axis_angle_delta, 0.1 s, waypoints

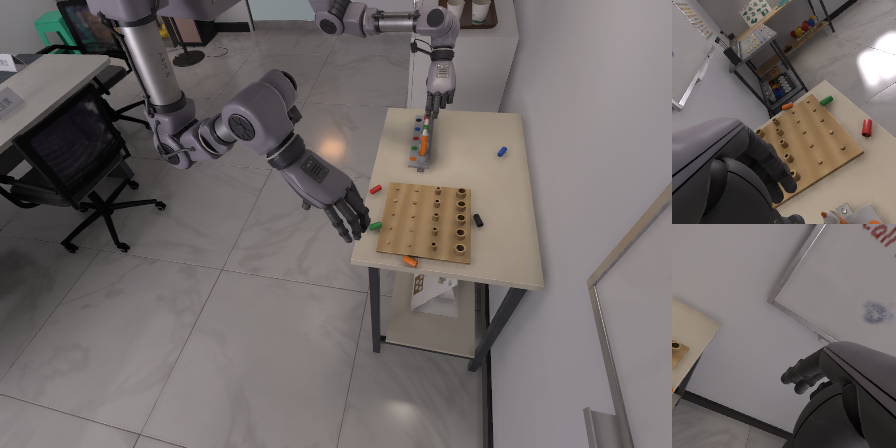R 380 -281 357, 0 0 -100, 100 0 0, 96, tips 15 -12 123, 26 105 124, 5 106 125, -16 106 122, -40 102 103. L 399 308 202, 0 0 -100, -28 96 0, 19, tips 15 -30 124, 22 -64 126, 5 -64 125, -11 -40 66, -27 -38 59. Base. Camera 616 -645 849, -35 54 -77, 89 44 -10

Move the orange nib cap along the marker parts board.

right position: 0.0 0.0 0.0; rotation: 0.54 0.25 -0.80 0.4
left position: 0.0 0.1 0.0; rotation: -0.57 -0.27 -0.78 0.2; gripper: 1.9; thumb: 0.0 0.0 0.0; index: 0.0 0.0 0.0; middle: 0.0 0.0 0.0; ring: 0.0 0.0 0.0; little: 0.0 0.0 0.0
base: -3.5 -1.1 -10.0
